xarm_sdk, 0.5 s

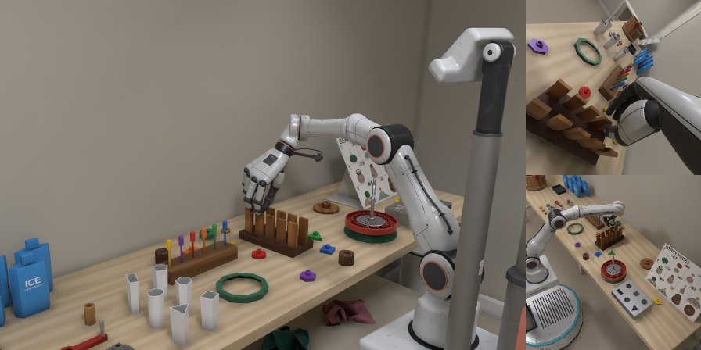R 726 47 122, 24 5 -97, -16 99 1, 21, tips 21 45 176, 33 88 178, 9 88 178, -14 57 93, -30 56 84. Base. Camera -536 1112 734, 73 -62 -29, -64 -77 2
arm.set_servo_cartesian([726.3, 47.3, 121.7, 179.7, 14.4, -170.7])
arm.set_gripper_position(131)
arm.move_thumb(21.5, 45.4, 176.4)
arm.move_index(33.4, 87.9, 178.2)
arm.move_middle(9.0, 87.5, 178.2)
arm.move_ring(-13.6, 57.0, 93.5)
arm.move_little(-30.2, 55.6, 84.3)
base.move(0.0, 0.0, 0.0)

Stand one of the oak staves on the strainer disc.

arm.set_servo_cartesian([724.9, 51.4, 97.9, 179.8, 14.4, -170.6])
arm.set_gripper_position(24)
arm.move_thumb(21.6, 52.8, 176.5)
arm.move_index(33.5, 77.3, 178.2)
arm.move_middle(8.9, 75.9, 178.3)
arm.move_ring(-13.7, 57.0, 93.6)
arm.move_little(-29.9, 55.6, 84.4)
